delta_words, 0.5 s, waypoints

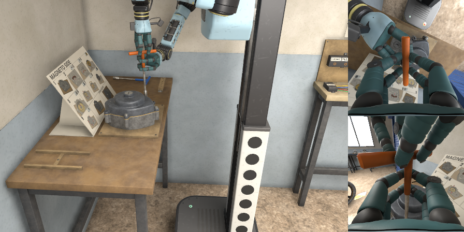R -132 429 1258, -38 -1 -92, -93 -1 38, 0, tips 19 -1 130, 19 8 131, -19 6 130, -19 -3 129. L -128 372 1270, 1 100 0, 31 -1 -95, 8, tips 18 12 130, 19 -13 130, -19 -13 131, -19 11 131. Base. Camera 1520, 0 47 88, 100 0 0

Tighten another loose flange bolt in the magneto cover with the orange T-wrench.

R right 2 tipaway 0 open 1t500512493i500478488m500479487r500517490 L left 2 cw 6 tipleft 1 open 8t500505500i500495500m500495500r500505500 B500500500
